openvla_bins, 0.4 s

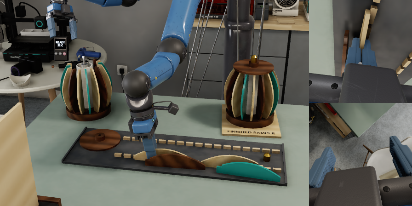R -365 -273 1786, 16 98 -10, -66 3 -75, 94. L -7 148 1302, 19 90 40, 21 -43 88, 6. Base. Camera 1593, -2 -90 -43

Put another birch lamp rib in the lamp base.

128 128 128 128 128 128 255 127 120 124 128 128 128 1 128 128 128
